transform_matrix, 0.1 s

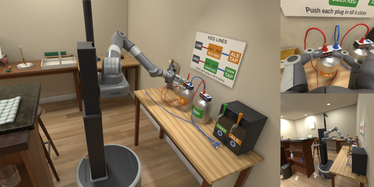R 690 95 1025, 93 -22 -29, -22 -98 3, 25, tips 0 -25 158, 30 125 157, 0 23 160, -30 120 161. Base. Camera -102 -1112 1610, 28 84 -47, 95 -30 4
matrix: 0.285 -0.220 0.933 0.690 -0.037 -0.975 -0.219 0.095 0.958 0.028 -0.286 1.025; gripper: 0.025; thumb: 0.000 -0.025 0.158; index: 0.030 0.125 0.157; middle: 0.000 0.023 0.160; ring: -0.030 0.120 0.161
base: 0.000 0.000 0.000

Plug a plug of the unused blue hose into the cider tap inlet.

matrix: 0.389 -0.209 0.897 0.671 -0.048 -0.977 -0.207 0.078 0.920 0.037 -0.390 1.028; thumb: 0.000 -0.026 0.158; ring: -0.030 0.123 0.158
